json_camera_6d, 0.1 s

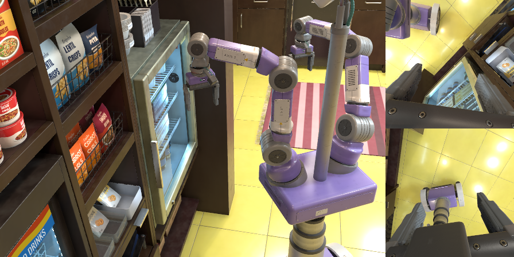R 518 -284 2000, 6 83 55, 96 -21 20, 94. L 33 -90 1500, 6 84 55, -96 21 -20, 94. Camera 1437, -6 -84 -55
{"right": {"position": [0.518, -0.284, 2.000], "rotation": [-0.283, -0.511, 0.811, 0.957, -0.206, 0.205], "gripper": 0.094}, "left": {"position": [0.033, -0.090, 1.500], "rotation": [0.283, 0.510, -0.812, -0.957, 0.206, -0.204], "gripper": 0.094}}

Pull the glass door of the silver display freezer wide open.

{"right": {"position": [0.519, -0.265, 2.012], "rotation": [-0.283, -0.509, 0.813, 0.957, -0.206, 0.204], "gripper": 0.094}, "left": {"position": [0.035, -0.072, 1.512], "rotation": [0.283, 0.509, -0.813, -0.957, 0.206, -0.204], "gripper": 0.094}}
